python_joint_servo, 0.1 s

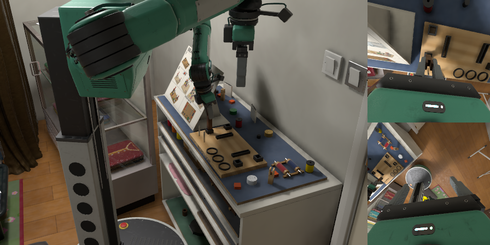R joints 132 61 -110 116 -65 97 -126, 467 -305 559, 0 0 -100, 0 -100 0, 110. L joints 71 60 -123 133 33 -70 120, 346 284 122, 19 10 -98, 48 -88 0, 17. Torso joints 798. Base. Camera 460 -1191 911, -13 86 -49, 99 14 -2
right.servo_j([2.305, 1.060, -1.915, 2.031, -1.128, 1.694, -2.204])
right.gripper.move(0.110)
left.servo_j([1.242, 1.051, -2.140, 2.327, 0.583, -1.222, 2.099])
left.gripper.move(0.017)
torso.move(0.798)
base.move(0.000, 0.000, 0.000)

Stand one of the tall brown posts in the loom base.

left.servo_j([1.231, 1.046, -2.140, 2.316, 0.573, -1.216, 2.102])
left.gripper.move(0.009)
